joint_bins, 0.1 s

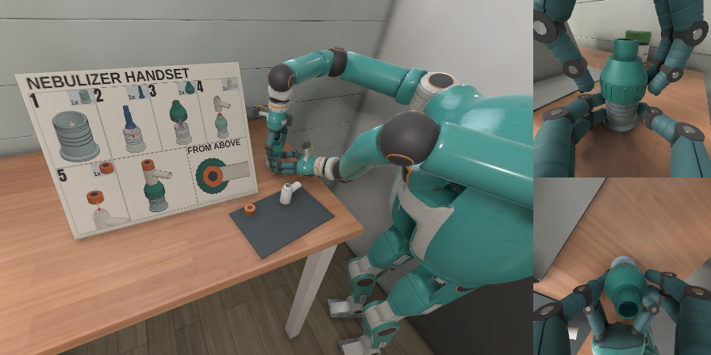R joints 85 66 -67 96 94 -93 168, 484 -254 65, -1 -2 -100, -48 -88 3, 58, tips 0 -37 145, 12 38 146, -12 37 147. L joints 116 -1 -120 91 6 -65 -130, 473 -251 26, 77 -58 -25, -60 -80 0, 35, tips 0 26 144, 12 -26 146, -12 -26 146. Torso joints 481. Base. Camera 606 421 520, -12 -75 -65, -99 10 7

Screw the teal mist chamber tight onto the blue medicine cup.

128 128 128 128 128 128 126 120 128 128 128 128 128 128 128 127 128 128 128 128 128 128 128 128 40 128 128 128 128 128 128 128 128 128 128 128 128 128
